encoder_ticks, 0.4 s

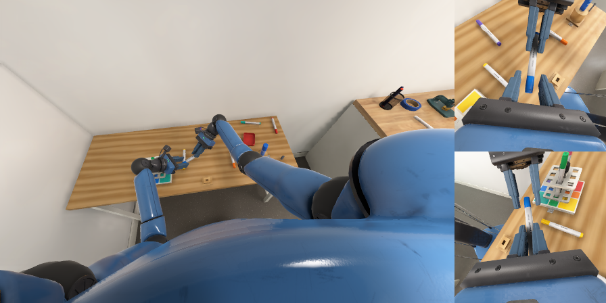R joints -10 36 47 51 -98 75, 550 37 142, -34 72 -61, 90 43 0, 15. L joints 6 3 100 42 -86 112, 518 109 142, 29 -64 -71, -91 -41 0, 38. Torso joints 782. Base. Camera 95 -18 872, 50 -14 -86, -27 -96 0
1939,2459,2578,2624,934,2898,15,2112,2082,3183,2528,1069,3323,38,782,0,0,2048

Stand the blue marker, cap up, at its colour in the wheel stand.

1939,2458,2579,2624,934,2898,0,2113,2084,3180,2529,1066,3319,2,782,0,0,2048
